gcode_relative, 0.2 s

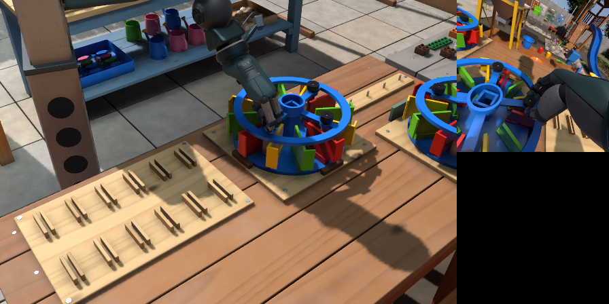R 298 -459 107, 26 2 -97, 10 -100 1, 23, tips 9 30 123, 23 68 125, 4 67 125. Base. Camera -47 -1188 680, 26 73 -64, 94 -33 0

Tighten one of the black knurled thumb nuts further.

G91 G1 X0.0 Y0.0 Z0.0 A0.0 B0.0 C0.0 S41.7
M100 (thumb) 4.4 -9.9 1.0
M100 (index) -0.9 8.1 0.0
M100 (middle) 0.1 6.7 0.1
M100 (base) 0.1 0.0 0.0
